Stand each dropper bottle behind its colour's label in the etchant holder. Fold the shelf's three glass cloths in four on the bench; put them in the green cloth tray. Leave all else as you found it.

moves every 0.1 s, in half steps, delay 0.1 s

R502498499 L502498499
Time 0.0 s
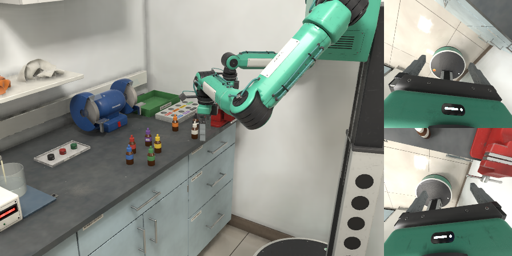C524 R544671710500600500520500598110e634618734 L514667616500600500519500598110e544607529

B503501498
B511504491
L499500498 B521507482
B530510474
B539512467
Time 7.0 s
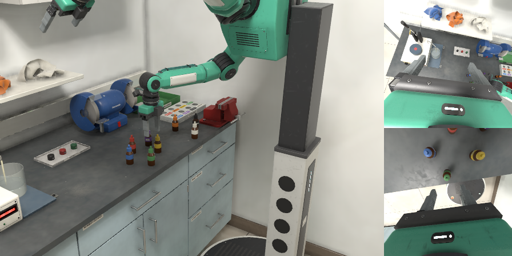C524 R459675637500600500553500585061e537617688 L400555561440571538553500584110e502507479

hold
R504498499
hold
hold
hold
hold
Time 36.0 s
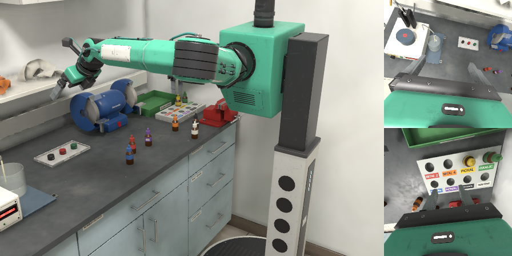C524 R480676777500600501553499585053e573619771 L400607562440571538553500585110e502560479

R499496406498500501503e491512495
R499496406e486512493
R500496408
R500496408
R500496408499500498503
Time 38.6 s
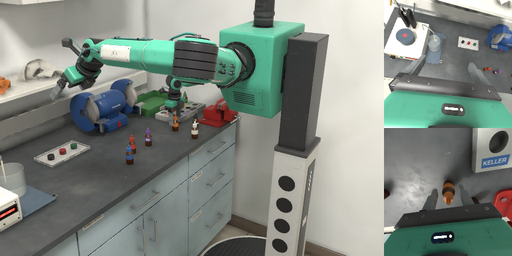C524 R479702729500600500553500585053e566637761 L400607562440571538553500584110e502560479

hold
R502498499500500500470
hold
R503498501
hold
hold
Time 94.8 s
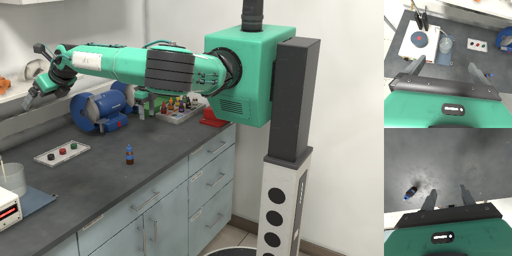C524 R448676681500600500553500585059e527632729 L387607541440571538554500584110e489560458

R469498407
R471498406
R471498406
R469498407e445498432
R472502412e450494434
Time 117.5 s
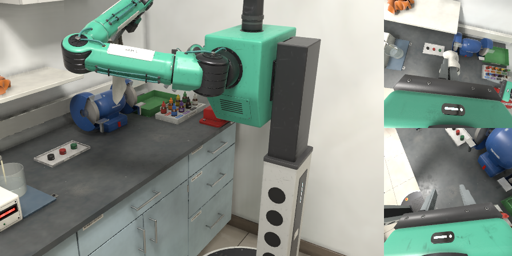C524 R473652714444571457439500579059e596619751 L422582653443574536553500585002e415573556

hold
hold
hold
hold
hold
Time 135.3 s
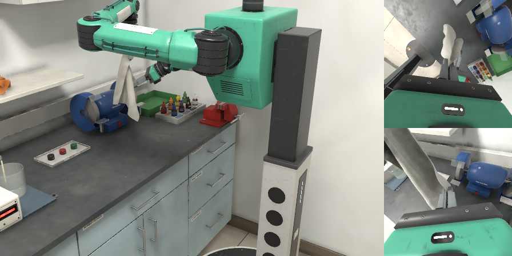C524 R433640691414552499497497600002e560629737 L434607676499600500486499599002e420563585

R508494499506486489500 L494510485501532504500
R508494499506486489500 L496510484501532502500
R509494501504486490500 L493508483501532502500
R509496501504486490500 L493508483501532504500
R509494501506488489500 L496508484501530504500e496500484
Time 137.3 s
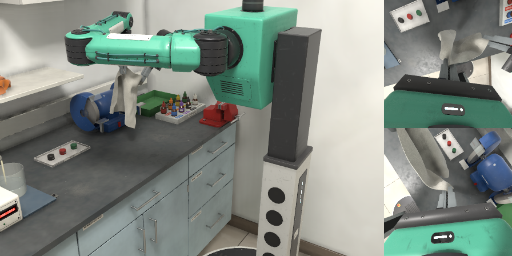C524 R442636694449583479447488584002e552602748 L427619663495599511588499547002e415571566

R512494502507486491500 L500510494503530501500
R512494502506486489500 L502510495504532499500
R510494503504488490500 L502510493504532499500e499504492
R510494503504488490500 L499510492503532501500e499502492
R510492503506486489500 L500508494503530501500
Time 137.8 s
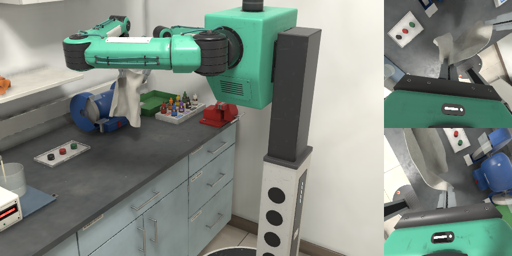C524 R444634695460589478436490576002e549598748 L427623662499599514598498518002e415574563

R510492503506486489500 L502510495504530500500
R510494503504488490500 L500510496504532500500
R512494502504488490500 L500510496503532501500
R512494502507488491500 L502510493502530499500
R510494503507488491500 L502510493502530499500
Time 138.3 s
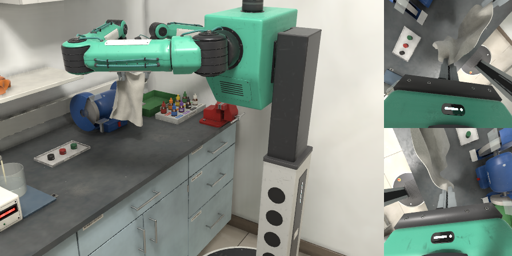C524 R447633696472593478426494567002e546595748 L427626661503599517599499488002e414576560

R510492503506488489500 L502510493504532500500
R510492503506486489500 L502510495504532500500
R510494503504486490500 L502512495503532501500
R510494504504488490500 L500510496503530501500
R510494503505492491500 L500508496502524499500e501504502
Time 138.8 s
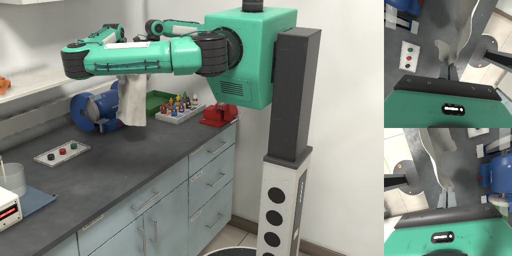C524 R449632697484597481418498557002e542592747 L427630660509598518591499458002e414580558

R507496502504494494500 L502504495502516499500
hold
R503498497500498500500 L501498497500502500500
L502498499
R502498499
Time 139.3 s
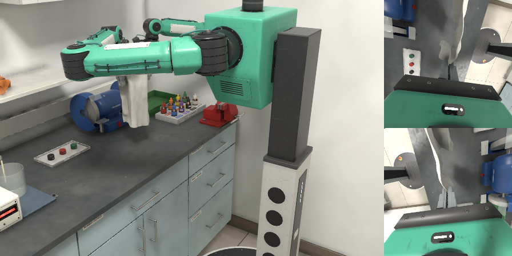C524 R450631698489598483415500553002e540590747 L426631659511598517585500447002e414580557

hold
hold
hold
L504498499
hold
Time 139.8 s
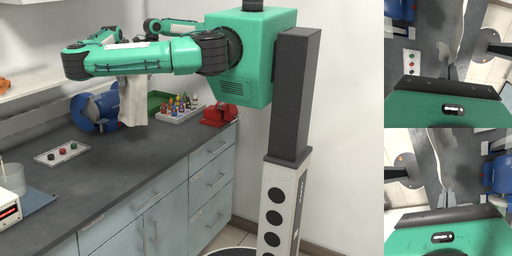C524 R450631698489598482415500553002e540590747 L426631659511598517585500447002e414580557

L502498499
hold
hold
hold
hold
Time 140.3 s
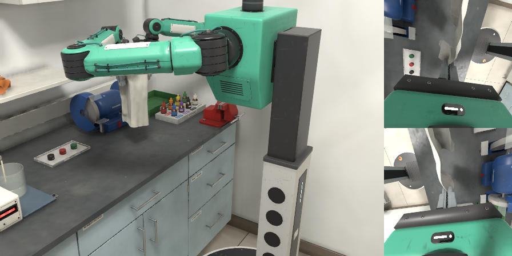C524 R450631698489598482415500553002e540590747 L427631659511598517585500447002e414580558

hold
R514502492 L512502491
R527506487 L523508482
R538512481 L535512473
R544514476e523504508 L539514469
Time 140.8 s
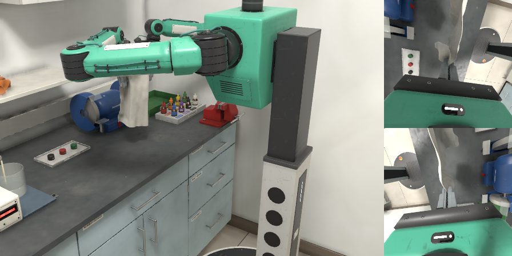C524 R453632697489598482415500553002e542591747 L429632658511598517585500447002e414581556

R545516473 L543516468
R546516475 L543516468
R548516474 L541516469
R548516474 L541516469e501506480
R546516475 L543516468e501506480
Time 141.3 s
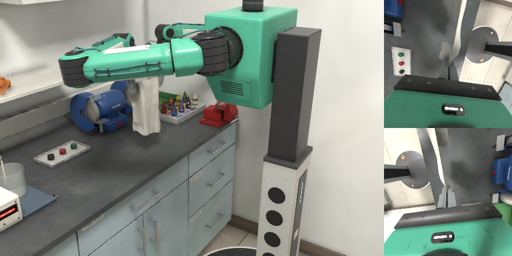C524 R465637690489598482415500553002e550593750 L440637650511598518585500447002e415584550

R545516473 L543516468e502510482
R548516474 L542516466e502510484
R548516474 L541516469
R546516475 L541518469
R542518477 L538520470
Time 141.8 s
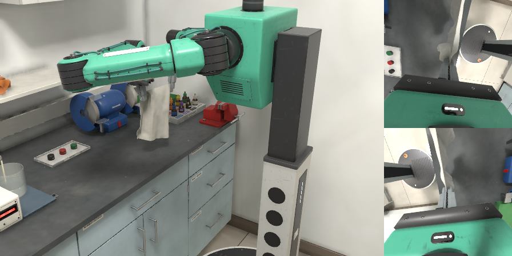C524 R478642684489598482415500553002e556596751 L452642641511598518585500447002e415586545

R532522483 L529522476
R522528489 L519526484
R511532496 L510532492
R504532500 L501534497
R499534503 L496534500
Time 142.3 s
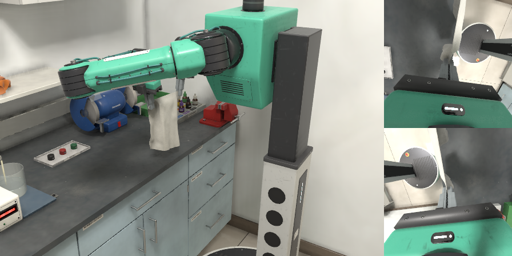C524 R485649680489598482415500553002e561599751 L459649636511598518585500447002e416591542

R491534506 L491534504
R485534510 L484534509
R482536514 L478534511
R475534519 L473532513
R473532519 L470532516
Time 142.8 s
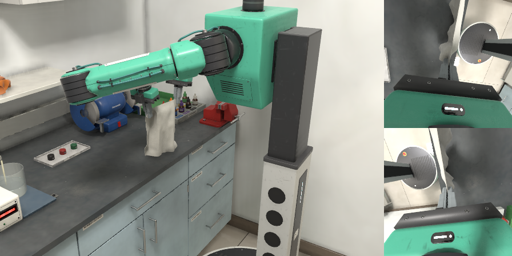C524 R482659682489598482415500553002e560604749 L456659638512598517585499447002e417596543

R471532520 L470532516e501506513
R471530520 L471532518
R471530520e483506494 L469530519
R471530520e483506494 L468530517
R469530519e482510492 L468530517
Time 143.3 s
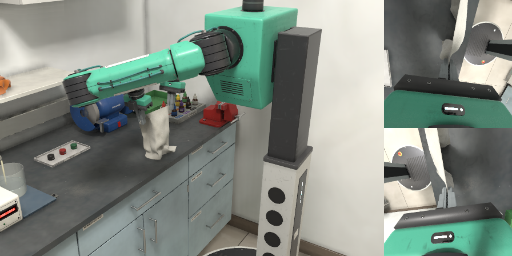C524 R474668687490598482415501553002e557607748 L448668643512598517585499447002e418599546

R471532520 L470530516
R471532520 L471530518
R471530520 L469530519
R471530520 L468530517
R469530519 L468530517
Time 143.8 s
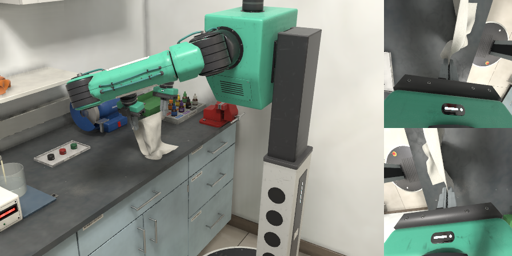C524 R466677692490598482415500553002e553610745 L439677649512598517585499447002e419602550

R469530521 L469530519
R469528521 L469528519
R469526521 L467526520
R468524521 L467524520
R469522521 L469522519e505506528
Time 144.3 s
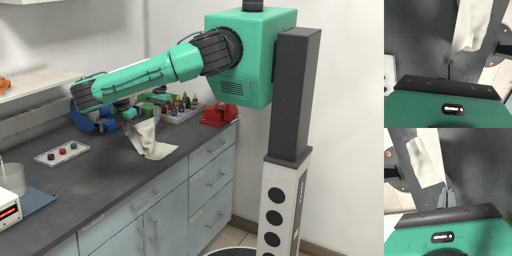C524 R457686697490598482415500553002e548613742 L431686654512598517585499447002e420606555

R469520521 L468520517
R469520519 L469520519
R469520521 L469520519
R469518521 L469518519
R469518521 L467516520
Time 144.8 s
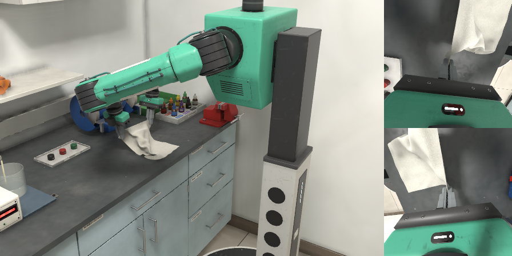C524 R448692703489598482415500553002e541616738 L422692659512598517585499447002e422609562

R469518519 L467516520
R469516521 L469516519
R469516519e466502479 L469516519
R471516518e466500479 L471514518
R478512515 L478512515
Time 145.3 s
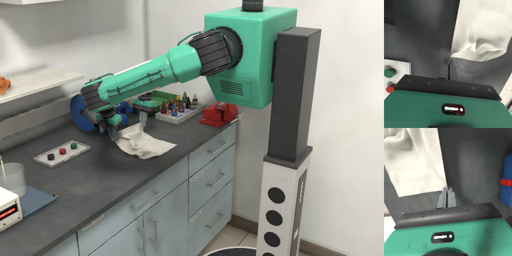C524 R439698709489598482415500553002e534617733 L412698665512598517585499447002e424612570

R485506510 L484508509
R493502505 L493502503
hold
hold
hold
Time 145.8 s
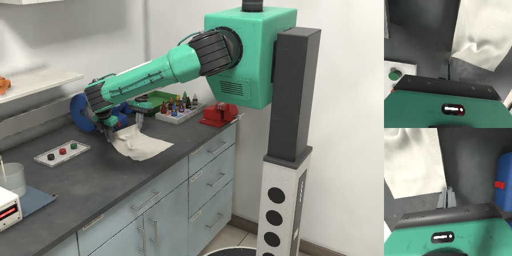C524 R435700711489598483415500553002e530618730 L408700668512598517585499447002e426613575

hold
R507490497 L505490496497500503500
R512482493 L508482493492500507500
R516474491 L510474487487500510500e493474516
R519468488 L514470486483500511500
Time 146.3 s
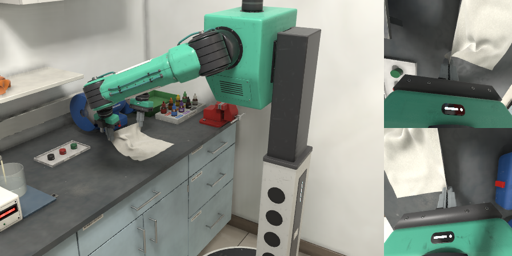C524 R436698710489598483415500553002e531617731 L409698667508599513585500447002e425611575

R525470486 L517470484481500512500
R528476483 L520474481481500512500
R531480479503500497500 L524478480481500512500
R534482478505500496500 L528482478481502512500
R536484477503500497500 L532486477479502513500
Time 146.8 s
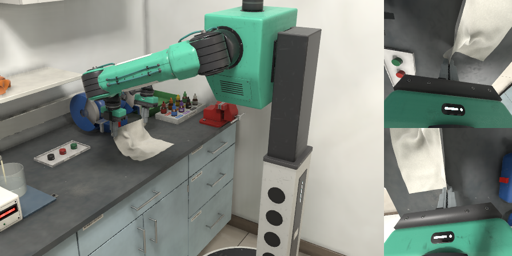C524 R443691706490598484415500553002e537614736 L414691662497600495585500447002e423604578

R536486477503500497500 L531486475479500513500
R536492477505500496500 L531490475481500512500
R536494477 L532496477484500509500e504492522
R536498477502500499500 L532500477491500506500
R536504477e511498506 L532504479496500501500
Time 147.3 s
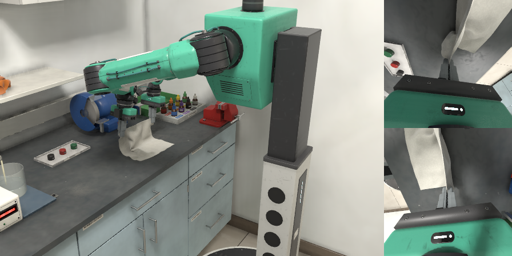C524 R453689700492599488415500553002e542614739 L423689656486597479584500446002e423601582

R535508475e512502504 L532510477
R532510477e513508501 L532514477
R533514476 L531516479
R532516479 L529518482
R529520482 L526518483
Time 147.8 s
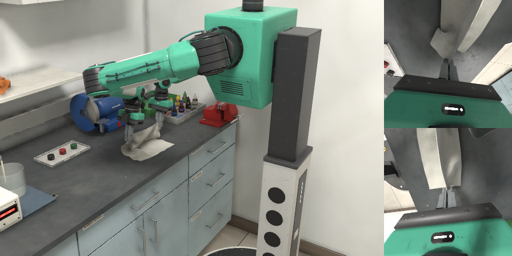C524 R463692694492599488415500553002e547615741 L431693651486597478584500446002e423602579

R526520483 L522518485
R522520485 L518520486
R520522486 L516522487
R518522486 L516522487
R516522487 L515522490
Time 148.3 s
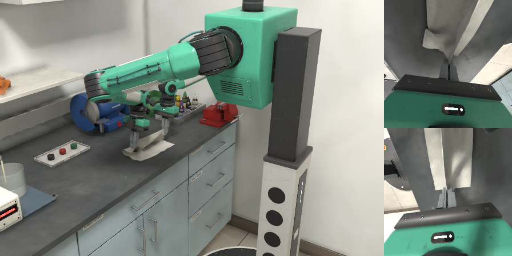C524 R469699691492599488415500553002e551618740 L437699648486597478584500446002e424606578

R513518490 L512516491
R510512494 L509510494
L505504496
hold
R501498497
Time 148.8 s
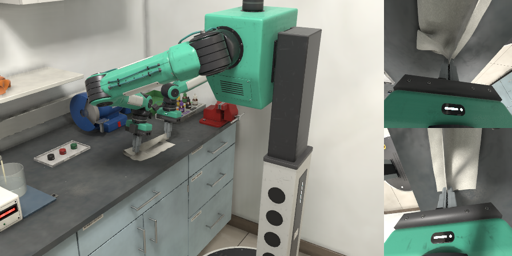C524 R471703689492599488415500553002e553620740 L439702646486597478584500446002e425609578

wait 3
R503502497 L501504497
R507508495 L503510497
R510512492 L506514498
R512516491 L506516498
R512518491 L505516496
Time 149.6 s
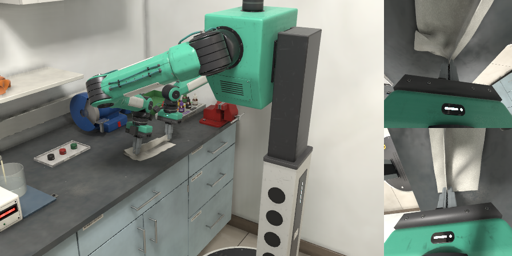C524 R473705688492599488415500553002e553621739 L440705646486597478585500447002e426610578

R512516491 L505516496
R510512492 L504514499
R508508493 L504508499
R505504496 L502502499
L501500497
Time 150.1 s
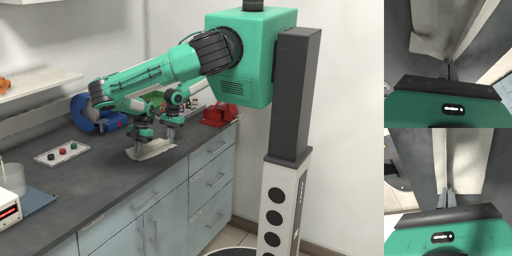C524 R475709686492599488415500553002e554623738 L440709646486597478584500447002e427613578

hold
hold
hold
R501500497500500500538 L502498499500500500538
hold
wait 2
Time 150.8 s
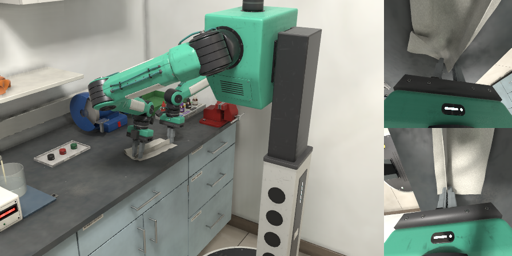C524 R475709686492599488415500553002e554623738 L440709646487597478584500447034e427613578

hold
hold
hold
hold
hold
R503490501 L499492496e497490503
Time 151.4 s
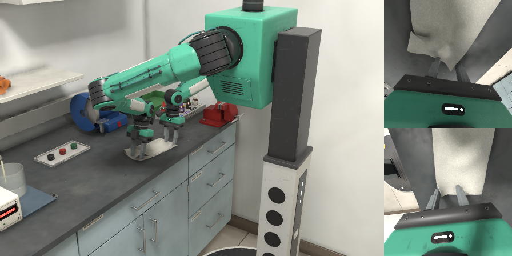C524 R475709686492599488415500553040e554624738 L441709646487597478584500446040e427613578

R505482502 L499484492
R508476503 L498476490
R509470505 L497472488
R507466508 L495468487502500499500
R505464513 L495466487506500498500
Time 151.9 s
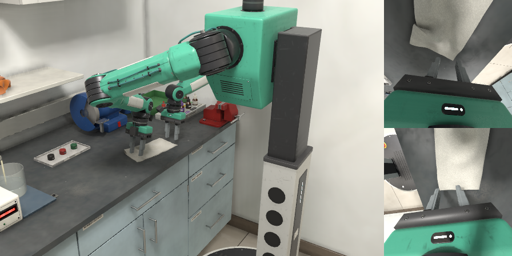C524 R476703688492599488415500553040e556621740 L440703644486597478584500446040e425609576

R499458520 L492460490512500493500
R498456527e500470517 L486456493517500489500
R496456527 L484452493520500486500
R496456527 L484454493520500486500
R497464520 L489464494517500489500
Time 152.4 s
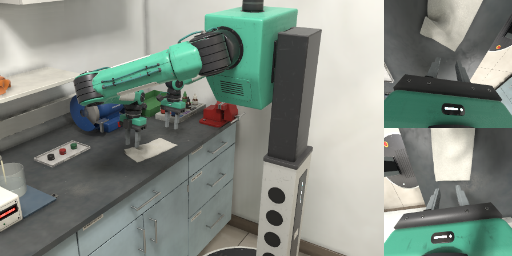C524 R476692695492599488415500553040e558614745 L436692642495600492584500446040e420604564

R500476515 L494474496512500493500
R498486507 L499486498
hold
hold
hold
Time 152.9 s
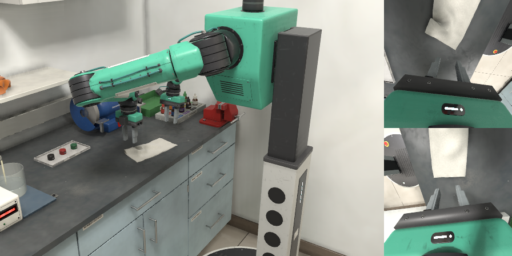C524 R475687697492599488415500553040e559611746 L435687641500600500584500446040e418602556

R496506495504500499500 L500506506
R488516492506500498500 L500514517500500500496e503504525
R478526489505500496500 L498522529
R475532486507500495500 L497528536
R475532486509500494500 L500530537
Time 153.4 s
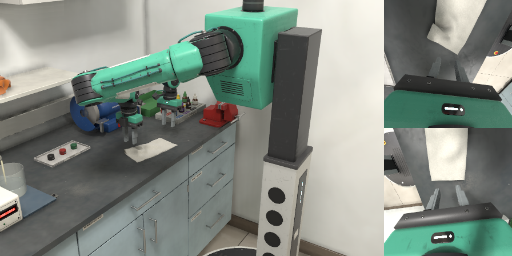C524 R471692696495599491415500553040e555613744 L434691646500600499584500446036e419603560

R475532486509500496500 L498528538502500499496
R473532485507500497500 L498528538
R474532484507500495500 L500530537
R480530488507500497500 L500530532
R489526494506500498500 L500528526
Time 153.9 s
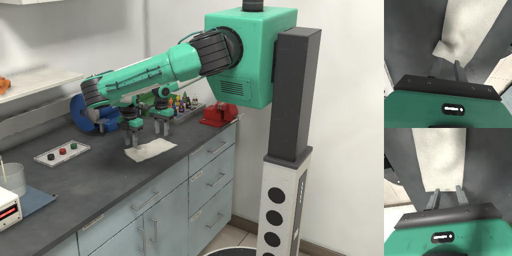C524 R464702692499600499415500553040e543618737 L433700657501600500584499446032e423609571

R496520495 L501524514
R499516496 L500518506501500502497
R499516498 L501516502501500502497
R501516497 L502516499
R501516497 L501518497
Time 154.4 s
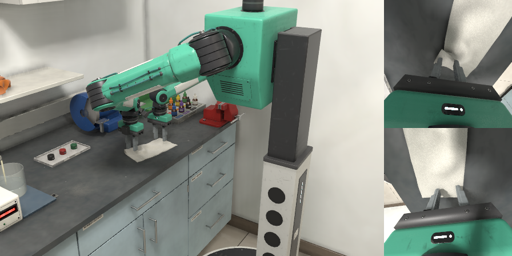C524 R463708692500600500415500553040e540622733 L433707660500600500584500446029e426613576

R500516500 L501518497
R502514499 L502514499
R503508497 L500508500
R502502499
hold
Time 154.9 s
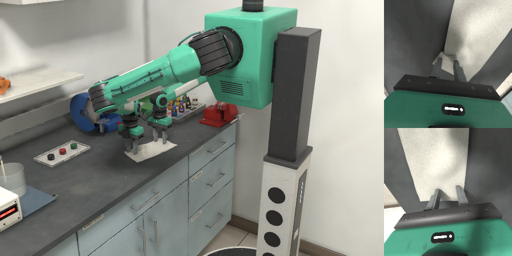C524 R463711691500600500415500553040e540623732 L433711660500600500584500446029e428615577

hold
L501500497e500496506
L501502497500498500500
L500502494500494500500
L497500488500492500500
L494500485500490500500
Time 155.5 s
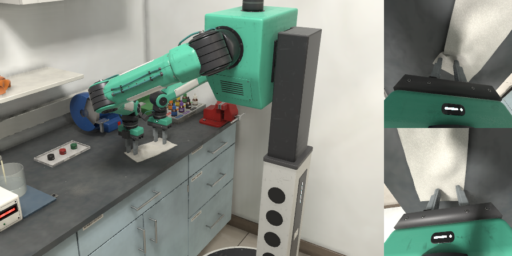C524 R463711692500600500415500553040e539623732 L433711660500600500586500448029e428615577

L492500486500490500500
L495500487500490500500
L495500487500490500500
L495500487500490500500
L495500487500490500500
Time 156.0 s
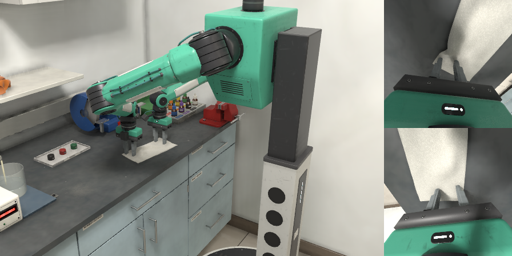C524 R463711691500600500415500553040e539623732 L431711657500600500590500456029e427615574

L497500488500492500500
L499500492
L500500496500498500500
hold
hold
